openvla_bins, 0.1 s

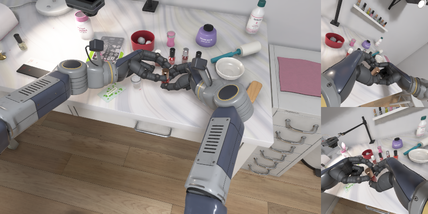R 18 -75 654, -78 14 61, 30 -77 57, 19, tips 15 29 124, 24 62 126, 6 63 125, -10 43 56, -22 42 51. L 9 -98 628, 93 34 14, -20 78 -59, 27, tips 15 -26 124, 24 -68 125, 7 -68 125, -10 -40 66, -22 -39 59. Camera 585, 1 -59 -81

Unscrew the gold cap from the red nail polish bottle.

128 128 128 128 128 128 10 128 128 128 128 128 128 128 128 128 128 128 128 128 128 128 128 128 128 128 128 128 72 128 128 128 128 128 128 128 128 128 128 128 128 128 128 128
